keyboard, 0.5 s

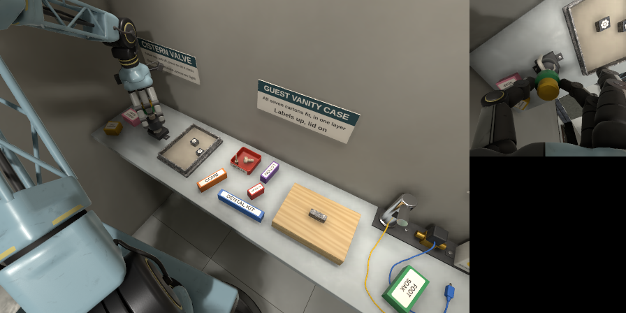R -364 591 736, 0 100 0, 42 0 -91, 43, tips 0 -35 175, 30 99 175, 0 32 177, -30 99 175. Camera 745, -4 78 62, 100 5 0

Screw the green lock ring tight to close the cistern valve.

> d1 e4 z2 thumb 0 -19 5 middle 0 29 10
